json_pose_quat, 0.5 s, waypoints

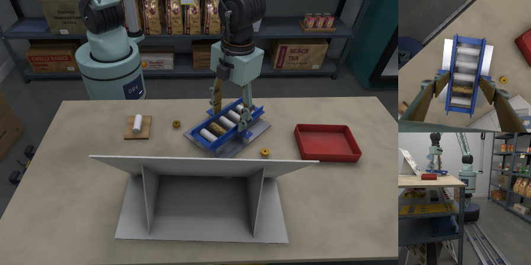R 727 -143 917, 0 0 -100, 98 -22 0, 98. Base. Camera 997 -743 1495, -38 59 -71, 84 55 1
{"arm": {"position": [0.727, -0.143, 0.917], "rotation": [0.001, -0.780, -0.625, 0.001], "gripper": 0.098}, "base": [0.000, 0.000, 0.000]}

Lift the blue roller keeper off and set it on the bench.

{"arm": {"position": [0.728, -0.143, 0.917], "rotation": [-0.002, -0.780, -0.625, -0.001], "gripper": 0.076}}
